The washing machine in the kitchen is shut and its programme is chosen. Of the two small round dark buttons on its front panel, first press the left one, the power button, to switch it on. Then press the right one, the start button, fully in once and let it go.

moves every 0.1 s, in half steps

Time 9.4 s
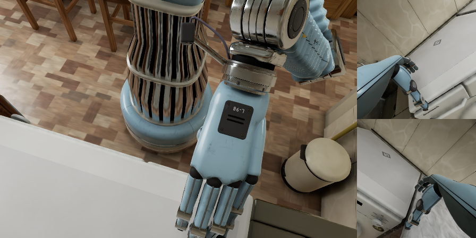C563 R402597309500600500472500404108t516523626i525655627m507655627r489656622l472656603e378587402 L512599274500600500528500596108t516477626i525345627m506345627r489344622l472344603e575601338

hold
Lt507496501i500496499m500499500
Lt536473500i501482492m500487499r500495499
Lt559442483i502468480m499463490r498480493l496495495
Lt552419457i503462469m498456482r495467484l491490489
Lt512415439i503471470m498457468r493464476l486483478
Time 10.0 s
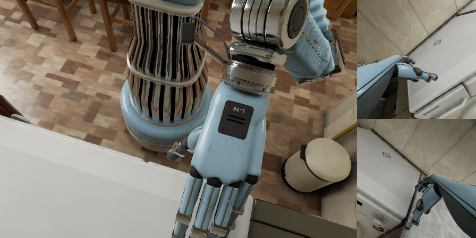C563 R402597309500600500472500404108t516523626i525655627m507655627r489656622l472656603e378587402 L513599274500600500528500596095t578421610i527311607m506308618r486322615l468341600e575601338

Lt485441453r494473475l487484477
Lt478471477i501496493m500491489r497489487l493492489
Lt487491495i501501500m500502502r499496494l497497495
Lt494502507i502510514m500537533r501513515l499501500
Lt490508515i503517522m500608536r504566540l503531525
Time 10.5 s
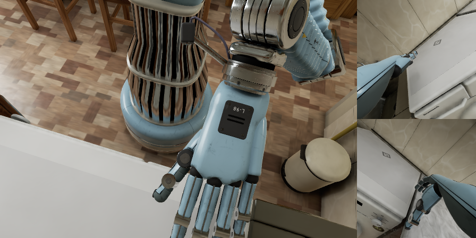C563 R402597309500600500472500404108t516523626i525655627m507655627r489656622l472656603e378587402 L513599274500600500528500596049t562363565i530300593m505296608r481300596l457329585e575601338

L500500500t482513519i502531532m501640483r508626515l515586524
Lt476514515m502603439r508621456l521607480
Lt482509507m501539442r504568432l514573446
Lt491505502i500507505l508524456
Lt497502500m500500493l503502484
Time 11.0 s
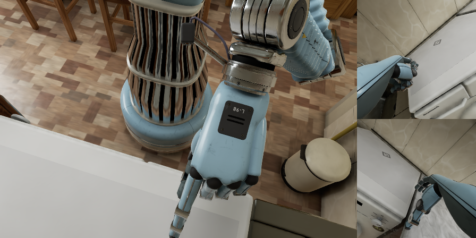C563 R402597309500600500472500404108t516523626i525655627m507655627r489656622l472656603e378587402 L512599274500600500528500596000t535379585i532331626m506438572r490441566l478443564e575601338

Ll502500497
L494500505494500501500t499501501m500500498r500500498l501500497
L484502513488500504500
L475508519480502508500l501500497
L466516520471504509500
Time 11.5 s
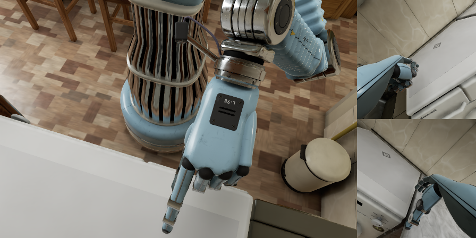C563 R402597309500600500472500404108t516523626i525655627m507655627r489656622l472656603e378587402 L510600275498600493528507596000t534381586i532333627m506438569r490442562l479443559e575605342

R502498501 L462520522466504510500l500500498
L462520522465506512500
L468522524466508513500
L472524527466508513500
L475526536466508513500
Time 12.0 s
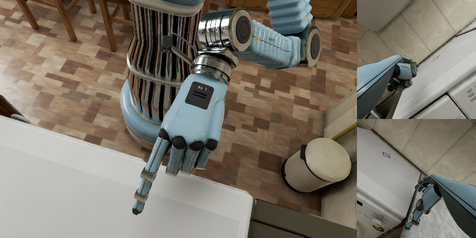C563 R402596309500600500472500404108t516523626i525655627m507655627r489656622l472656603e378587402 L499606280486591460531542585000t534381586i532333627m506438569r490442562l478443557e575618362

L479526547466510513500
L486530566468512514500
L492534585471512514500
L499542595478512511500
L505552597484512509500
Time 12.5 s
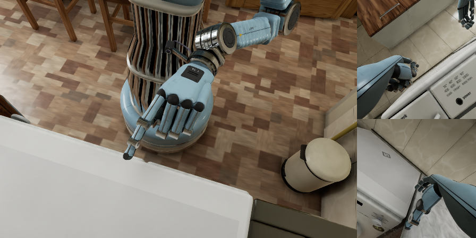C563 R402596309500600500472500404108t516523626i525655627m507655627r489656622l472656603e378587402 L495613299471574439532568566000t534381586i532333627m506438569r490442562l478443557e574625401

L509566585491514506500
L511580568496514502500
L512594545503514500500
L509604521506514499500
L506602499507512497500
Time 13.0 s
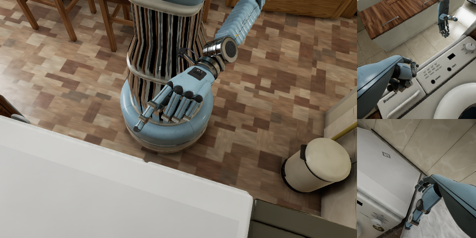C563 R402596309500600500472500404108t516523626i525655627m507655627r489656622l472656603e378587402 L496633315462571440538571560000t534381586i532333627m506438569r490442562l478443557e565621427

L503592485508510496500
L501572481505508496500
L503550482504506498500e495512472
L501528488504504498500e498508482
Le503502492
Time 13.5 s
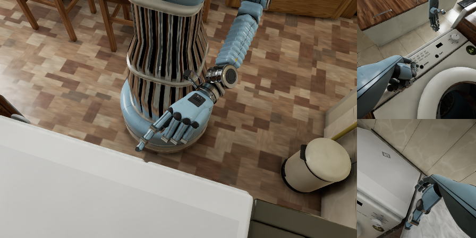C563 R402596309500600500472500404108t516523626i525655627m507655627r489656622l472656603e378587402 L496653311459574447545567559000t534381586i532333627m506438569r490442562l478443557e563625420

hold
hold
L498500499
L485504494
L474508489
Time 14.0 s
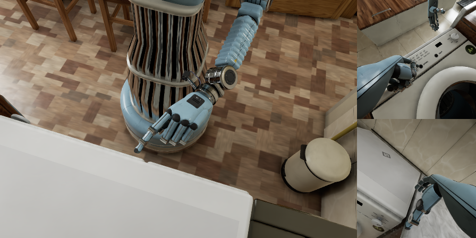C563 R402596309500600500472500404108t516523626i525655627m507655627r489656622l472656603e378587402 L495654310459574447545567559000t534381586i532333627m506438569r490442562l478443557e563625419

L473508486
L477508484
L484504484
L491500484
L496498488
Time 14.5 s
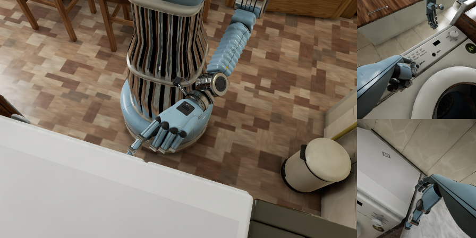C563 R402596309500600500472500404108t516523626i525655627m507655627r489656622l472656603e378587402 L489655306459574447545567559000t534381586i532334627m506438569r490442562l478443557e559628414

L500500490
L499502492
Li499498499
Li498497498
hold
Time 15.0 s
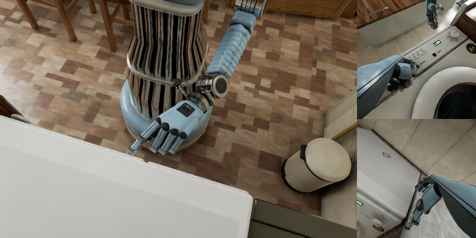C563 R402596309500600500472500404108t516523626i525655627m507655627r489656622l472656603e378587402 L489655305458573446545568558000t534381586i533335628m506438569r490442562l478443557e559628414

L498502496i498496498
L500502503i498496498
L502500511i498496498
L497500525i498496498
L485500536i500499499
L460500540i501502501
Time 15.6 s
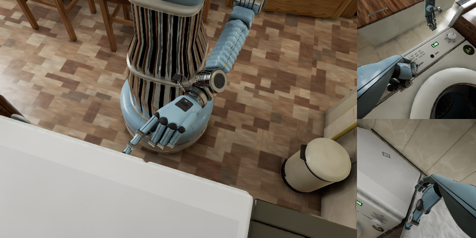C563 R402596309500600500472500404108t516523626i525655627m507655627r489656622l472656603e378587402 L489655309459574447545567559000t534381586i530331626m506438569r490442562l478443557e558627418

R500500500 L435500537
L423500526
L422498514
L437498500
L456498489
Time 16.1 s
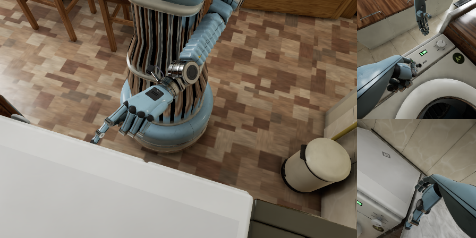C563 R402597309500600500472500404108t516523626i525655627m507655627r489656622l472656603e378587402 L469655316460574447545567559000t534381586i531333627m506438569r490442562l478443557e543628422

L474500484e493510475
L488500482e503508475
L496502485e504506481
L499500487e503504485
L498502489e502504490
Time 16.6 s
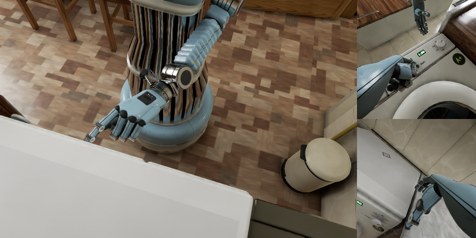C563 R402596309500600500472500404108t516523626i525655627m507655627r489656622l472656603e378587402 L465655313459574446545568558000t534381586i533335628m506438569r490442562l478443557e543629417

L497502490
R501500498 Li498497498
hold
Li498496498
L500502497
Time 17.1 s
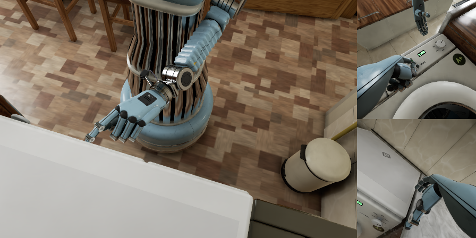C563 R402596309500600500472500404108t516523626i525655627m507655627r489656622l472656603e378587402 L465655312458573446545568557000t534381586i533336628m506438569r490442562l478443557e543630416

L503502510i498495498
L510498527i498495497
L521494547
L533486557i500501500
R500500500 L544476563i501503502
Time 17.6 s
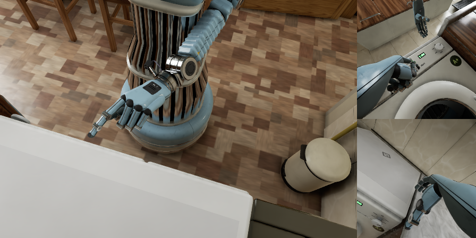C563 R402596309500600500472500404108t516523626i525655627m507655627r489656622l472656603e378587402 L470654321460574447545567559000t534381586i531331625m506438569r490442562l478443557e546626426

L552468561
L555462553
L546466539
L533476526
L521486512
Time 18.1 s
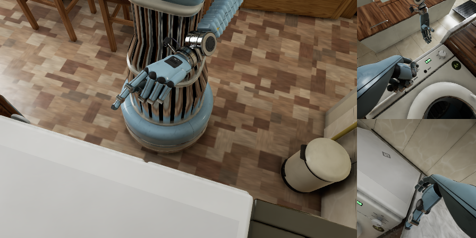C563 R402597309500600500472500404108t516523626i525655627m507655627r489656622l472656603e378587402 L482645334460575447545567559000t534381586i532333627m506438569r490442562l478443557e558616439

L508494503
hold
hold
hold
hold
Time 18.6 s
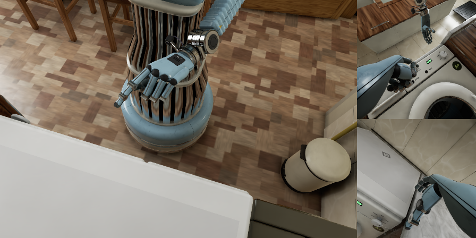C563 R402597308500600500472500404108t516523626i525655627m507655627r489656622l472656603e378587402 L483644335459574447545567559000t534381586i532333627m506438569r490442562l478443557e559616440

hold
hold
hold
hold
hold
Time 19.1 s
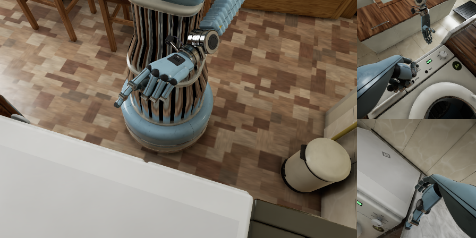C563 R402597308500600500472500404108t516523626i525655627m507655627r489656622l472656603e378587402 L483644335459574447545567559000t534381586i532333627m506438569r490442562l478443557e559616440

hold
hold
hold
hold
hold
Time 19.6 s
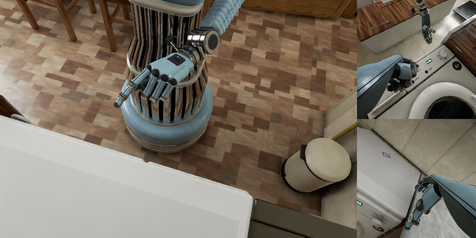C563 R402597308500600500472500404108t516523626i525655627m507655627r489656622l472656603e378587402 L483644335459574447545567559000t534381586i532333627m506438569r490442562l478443557e559616440

hold
hold
hold
hold
hold
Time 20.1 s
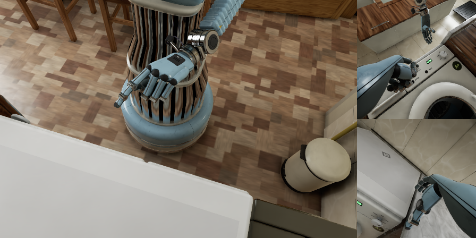C563 R402597308500600500472500404108t516523626i525655627m507655627r489656622l472656603e378587402 L483644335459574447545567559000t534381586i532333627m506438569r490442562l478443557e559616440

done
